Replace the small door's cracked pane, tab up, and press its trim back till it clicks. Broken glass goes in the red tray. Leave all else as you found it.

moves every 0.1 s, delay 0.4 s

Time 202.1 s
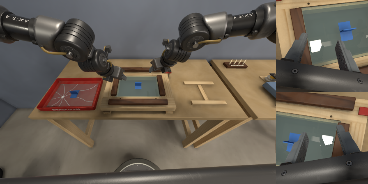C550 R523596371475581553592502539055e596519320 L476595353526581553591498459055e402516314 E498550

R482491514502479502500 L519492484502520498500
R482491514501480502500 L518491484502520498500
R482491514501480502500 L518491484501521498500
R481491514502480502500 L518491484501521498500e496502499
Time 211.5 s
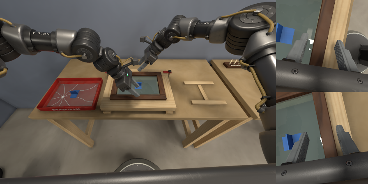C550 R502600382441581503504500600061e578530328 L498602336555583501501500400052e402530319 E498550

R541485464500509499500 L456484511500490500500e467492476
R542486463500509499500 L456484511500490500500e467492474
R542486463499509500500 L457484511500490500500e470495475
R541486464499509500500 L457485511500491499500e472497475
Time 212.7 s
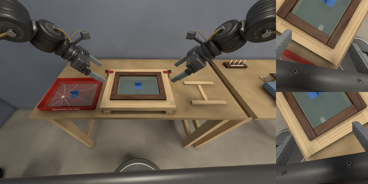C550 R543582346446582521535500594110e630517295 L456582347554582519533500406110e369521295 E498550

hold
hold
hold
hold
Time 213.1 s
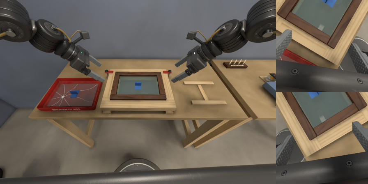C550 R543582346447582520535500594110e630517295 L456582347554582519533500406110e369521295 E498550

hold
hold
hold
hold
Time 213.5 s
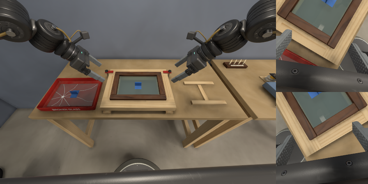C550 R543582346447582520535500594110e630517295 L456582347554582519533500406110e369521295 E498550

hold
hold
hold
hold
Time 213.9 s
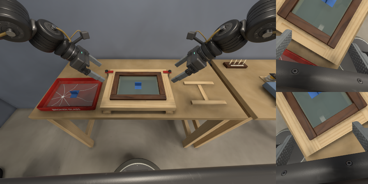C550 R543582346447582520535500594110e630517295 L456582347554582519533500406110e369521295 E498550

done
